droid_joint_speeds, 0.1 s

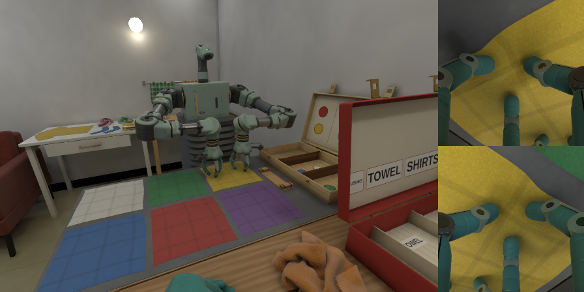R joints 77 27 -95 119 -138 104 60, 391 -79 15, 0 1 -100, -100 0 0, 35, tips 0 -22 147, 21 12 147, -26 15 147. L joints 71 27 -86 118 -145 115 51, 394 80 15, 0 0 -100, 100 0 0, 41, tips 0 23 147, 22 -14 147, -33 -18 147. Torso joints 290. Base. Camera 1243 -360 484, -88 32 -34, 35 93 -3

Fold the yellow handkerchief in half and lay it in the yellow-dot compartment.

[0.00, 0.00, 0.00, 0.01, -0.01, 0.01, 0.01, 0.96, 0.000, 0.062, -0.031, -0.073, -0.048, -0.045, 0.078, -0.046, -0.044, 0.00, 0.01, 0.00, 0.02, 0.00, 0.00, 0.01, 0.84, 0.000, 0.000, 0.000, 0.018, -0.011, 0.007, -0.023, -0.012, 0.007, 0.000, 0.000, 0.000, 0.00]
